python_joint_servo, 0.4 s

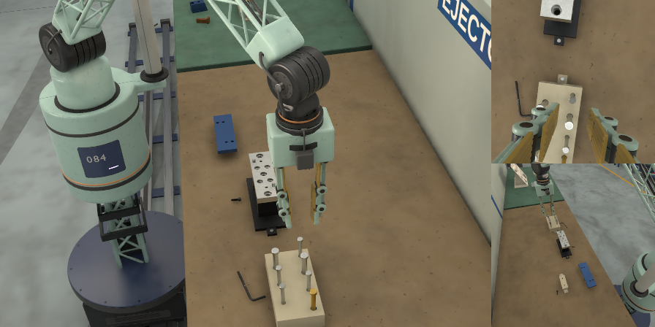R joints -30 41 87 0 52 38, 775 429 1042, 0 0 -100, 14 99 0, 44. Torso joints 145. Base. Camera 1678 143 1944, -77 15 -62, 25 97 -7
arm.servo_j([-0.524, 0.715, 1.517, -0.003, 0.908, 0.670])
arm.gripper.move(0.044)
torso.move(0.145)
base.move(0.000, 0.000, 0.000)

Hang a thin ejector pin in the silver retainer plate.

arm.servo_j([-0.522, 0.719, 1.525, 0.003, 0.895, 0.665])
arm.gripper.move(0.023)
